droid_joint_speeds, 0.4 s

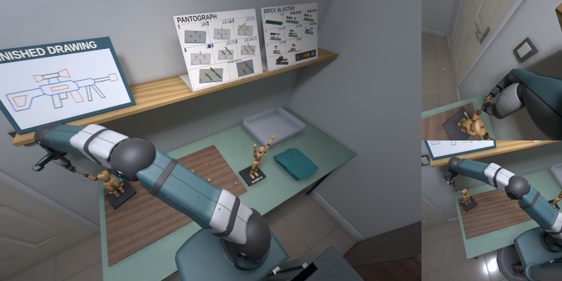R joints -40 53 52 43 2, 613 491 377, -9 -4 -100, 78 62 -10, 3, tips 15 33 124, 16 56 125, 7 45 63. Torso joints 755. Base. Head -28 47. Camera 11 136 947, 61 -32 -73, -46 -89 0

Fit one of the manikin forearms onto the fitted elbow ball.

[0.01, 0.02, 0.02, -0.04, -0.01, 1.00, 0.000, 0.000, 0.000, 0.000, 0.000, 0.000, 0.000, 0.000, 0.000, 0.000, 0.000, 0.000, 0.000, 0.00, 0.00]
